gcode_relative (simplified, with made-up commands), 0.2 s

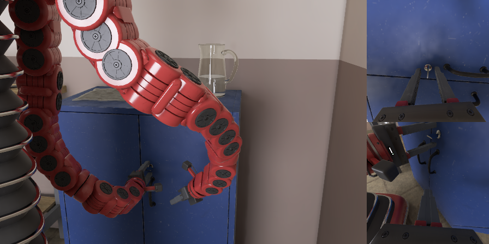R 468 65 599, -4 77 -64, 100 0 -7, 0. L 470 226 668, 77 63 0, 11 -13 -99, 36. Camera -174 -748 1187, 62 73 -27, 76 -65 -1

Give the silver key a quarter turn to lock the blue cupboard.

T2 G91 G1 X-6.5 Y-5.5 Z0.1 A0.0 B0.0 C0.0 S41.9
